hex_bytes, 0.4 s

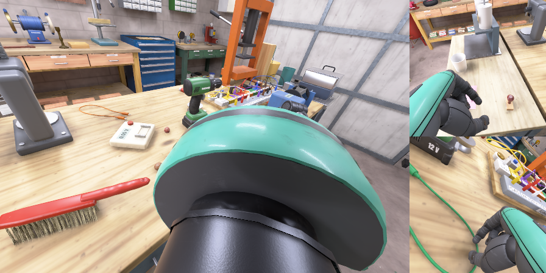R 268 400 584, -1 100 4, -38 -4 92, 4, tips 12 32 124, 16 60 125, 6 44 74, -9 41 66, -22 39 59. L -442 136 -267, 28 88 39, 82 -1 -57, 10, tips 15 -29 124, 15 -65 126, 7 -43 74, -10 -40 66, -22 -39 59. Base. Head -74 34. Camera 416, 7 59 81, 99 -12 0

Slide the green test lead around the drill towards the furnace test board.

53C9E881D8027F88F1F5D822812803800800800800800800800800800800800800800800800800800800E40800800800800800800800800800800800800800800800800800800800800
